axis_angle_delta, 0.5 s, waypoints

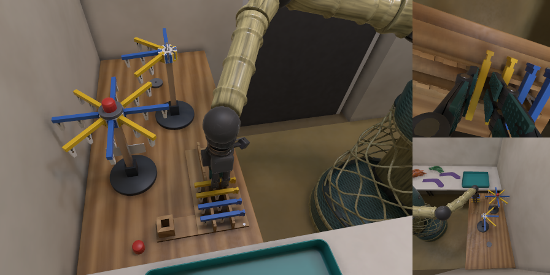R 857 -83 792, -1 0 -100, 20 98 -1, 21. Base. Camera 1056 314 1497, -24 -60 -76, -93 37 0

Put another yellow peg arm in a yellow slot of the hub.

position: 0.0 0.0 -0.7; rotation: 0.14 -0.93 -0.34 0.1; gripper: 0.0
base: 0.0 0.0 0.0
